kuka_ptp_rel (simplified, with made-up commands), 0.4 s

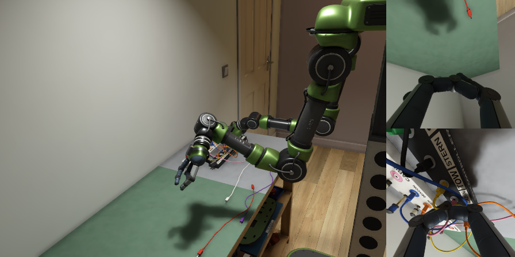R joints -3 2 90 -12 -30 -141, 631 -176 853, 43 24 -87, -86 39 -32, 0, tips 0 -7 146, 12 -22 98, -12 12 145. L joints 15 8 113 -66 -106 -73, 479 494 1039, 28 57 -77, -75 63 19, 0, tips 0 18 145, 12 21 97, -12 -20 147. Torso joints 685. Base. Camera -52 1223 1624, 50 -78 -39, -85 -52 -7

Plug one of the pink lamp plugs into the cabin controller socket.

R: PTP_REL {A1 -0.02, A2 0.13, A3 -1.30, A4 -0.45, A5 1.12, A6 0.52}
L: PTP_REL {A1 -0.02, A2 0.05, A3 -0.07, A4 -0.01, A5 -0.01, A6 0.01}
L: GRIP(0.4)
